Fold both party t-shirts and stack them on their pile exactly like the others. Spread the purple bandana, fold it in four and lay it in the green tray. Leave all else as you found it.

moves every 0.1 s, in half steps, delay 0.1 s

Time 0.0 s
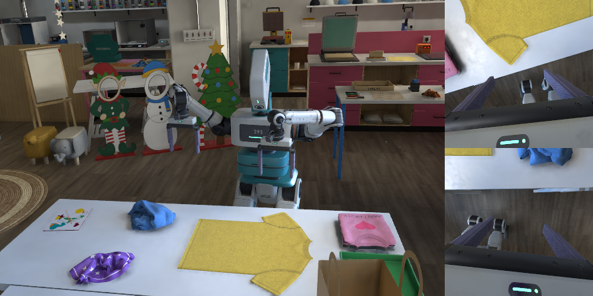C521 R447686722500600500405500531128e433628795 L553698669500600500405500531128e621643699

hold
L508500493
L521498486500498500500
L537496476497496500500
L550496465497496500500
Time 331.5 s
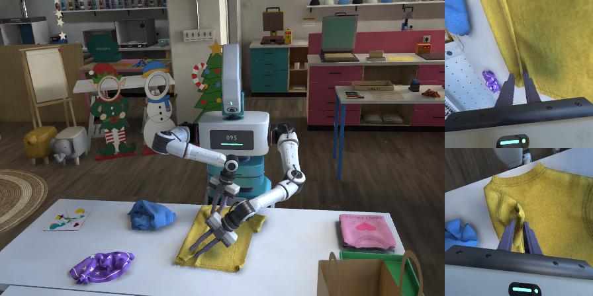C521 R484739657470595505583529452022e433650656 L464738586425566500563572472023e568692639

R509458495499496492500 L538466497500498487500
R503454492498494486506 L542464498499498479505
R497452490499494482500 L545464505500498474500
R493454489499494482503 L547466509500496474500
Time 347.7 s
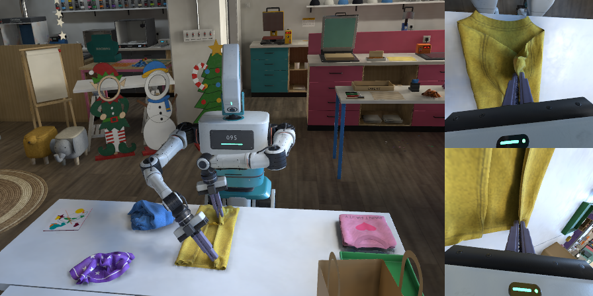C521 R486740575558576472580440502003e416682663 L490738653520598497598480498005e549664637

R472502503502498484500 L488506503499500494500
R475500503502496484500 L489506501
R485500503 L493504502500500497500
R497500500500500497500
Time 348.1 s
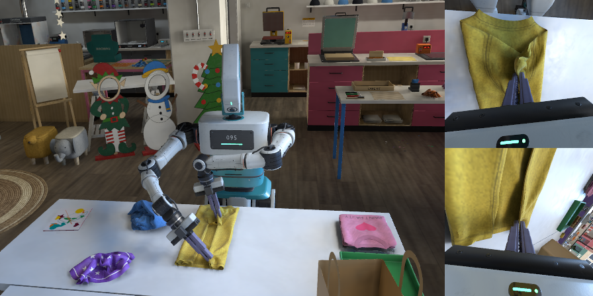C521 R481740576567570474573432503003e413686665 L487740653523597497597477498005e544665639

L500500500
R500500500
hold
hold
R500500500500500500515 L500500500500500500513
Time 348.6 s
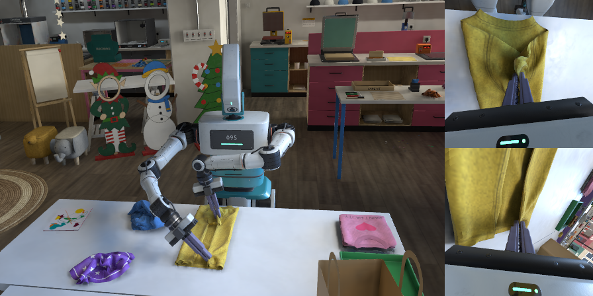C521 R480740576567569474572431503003e413686665 L487740653524597497597476498005e543665639

hold
hold
hold
hold
hold
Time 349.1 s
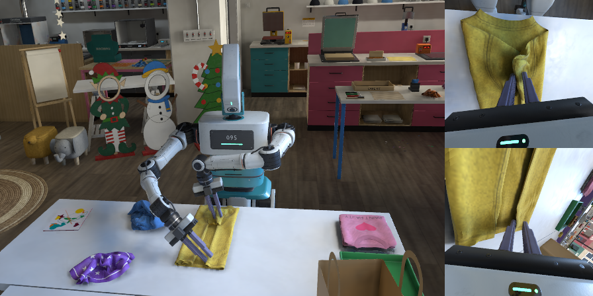C521 R480740576567569474572431503018e413686665 L487740653524597497597476498018e543665639

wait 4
R497498500 L497496500
R492492501 L494488501
R483484502 L490478500
R475476503 L489472501
R468472505503504505504 L490474503501502506500
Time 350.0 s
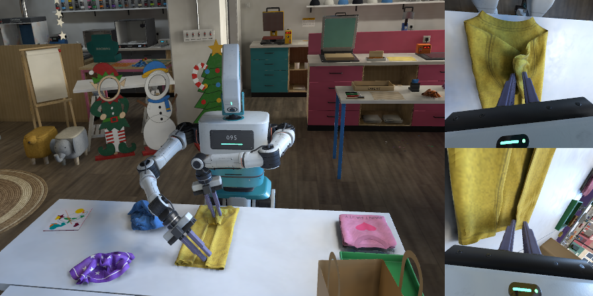C521 R478738577567569474572431503018e411685666 L486737653524597497597476498018e542663639

R465468508509510512500 L496478502501504511500
R466468511513512515508 L504482501503504515497
R464468510515514517500 L513486503505506517500
R467470510513514515511 L519490505503506515500
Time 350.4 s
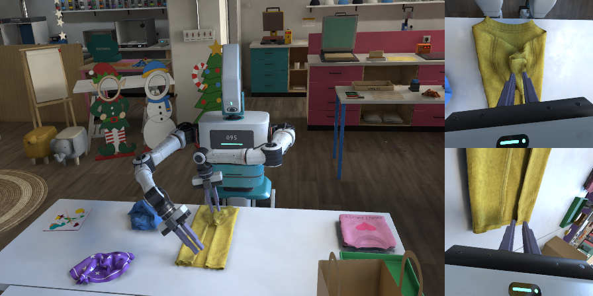C521 R471731578561575474577436495018e407679667 L485732654517599497599483496018e547661638

R473470509512514514500 L525492504502504514500
R479476507511510511500 L525496504503504512500
R485482503508508509500 L522498502504504508500
R490490503505504507500 L514500501502502504500
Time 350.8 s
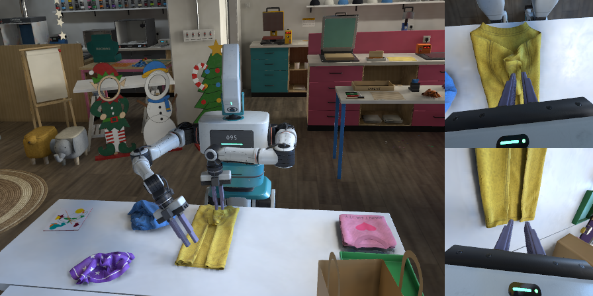C521 R465725580550584476582446481029e405671667 L490730655505600499600495492015e559662635

L507500501
hold
hold
hold
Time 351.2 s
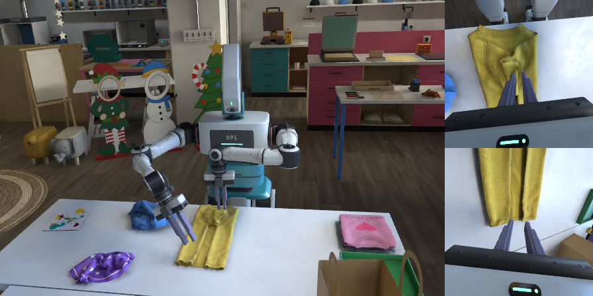C521 R463723581547585477583449478029e406669666 L492730655503600500600497491015e562662635

hold
R502500501
hold
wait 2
L507504501500500503500
